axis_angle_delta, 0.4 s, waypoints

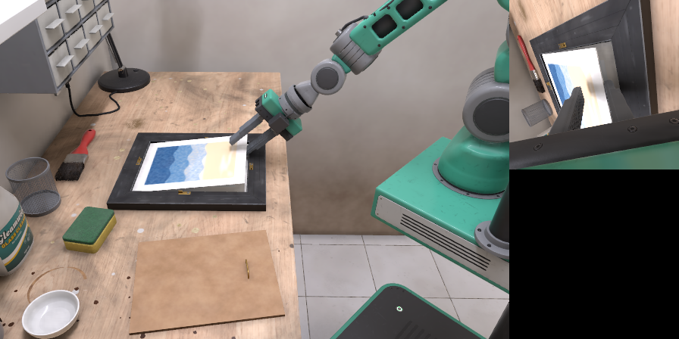R 501 266 52, 52 53 -67, -48 -48 -74, 32. Camera -149 849 612, 58 -56 -59, -70 -72 0

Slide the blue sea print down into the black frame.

position: -0.7 -0.7 -0.2; rotation: -0.71 0.70 0.00 13.2
